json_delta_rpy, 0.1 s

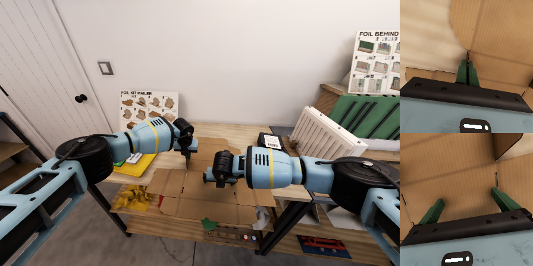R 540 -46 867, 35 -1 -94, -2 -100 0, 110. L 653 113 902, 22 -2 -98, -3 -100 1, 3. Base. Head 5 35. Camera 160 7 1401, 82 7 -57, 9 -100 0

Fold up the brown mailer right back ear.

{"left": {"position": {"x": -7.4, "y": 0.4, "z": 5.1}, "rotation": {"roll": 0.0, "pitch": -2.6, "yaw": 0.0}, "grip": 0.05}}
